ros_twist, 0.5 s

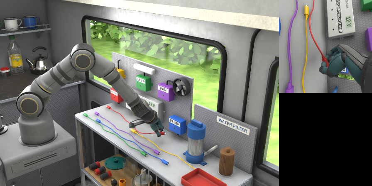R 549 -194 44, 27 -35 -90, 79 62 0, 3, tips 15 28 90, 15 49 91, 5 38 53. Base. Camera -295 -1134 747, 57 74 -37, 79 -61 -1

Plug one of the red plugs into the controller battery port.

twist: {linear: {x: -0.023, y: 0.152, z: 0.036}, angular: {x: 0.07, y: 0.10, z: 1.08}}
gripper: {position: 0.000}
thumb: {thumb_x: 0.002, thumb_y: 0.005, thumb_z: -0.003}
index: {index_x: 0.002, index_y: -0.008, index_z: -0.004}
middle: {middle_x: 0.000, middle_y: 0.000, middle_z: 0.000}
cmd_vel: {linear: {x: 0.000, y: 0.000}, angular: {z: 0.000}}
